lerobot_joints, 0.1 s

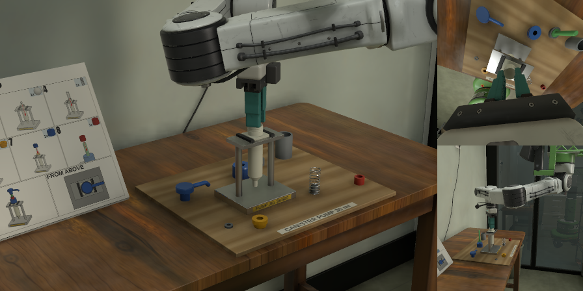R joints -62 79 92 108 -80 -91 97, 742 46 182, 0 0 -100, 60 -80 0, 22. Torso joints 413. Base. Camera -343 849 663, 78 -51 -37, -55 -83 -1
{"j1.pos": -61.8, "j2.pos": 79.5, "j3.pos": 92.0, "j4.pos": 108.0, "j5.pos": -79.6, "j6.pos": -91.3, "j7.pos": 97.1, "grip.pos": 24, "t1.pos": 412.9, "forward.pos": 0.0, "left.pos": 0.0, "turn_left.pos": 0.0}

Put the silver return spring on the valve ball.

{"j1.pos": -59.4, "j2.pos": 79.7, "j3.pos": 90.9, "j4.pos": 111.5, "j5.pos": -80.2, "j6.pos": -92.8, "j7.pos": 91.6, "grip.pos": 46, "t1.pos": 412.9, "forward.pos": 0.1, "left.pos": 0.2, "turn_left.pos": 0.0}
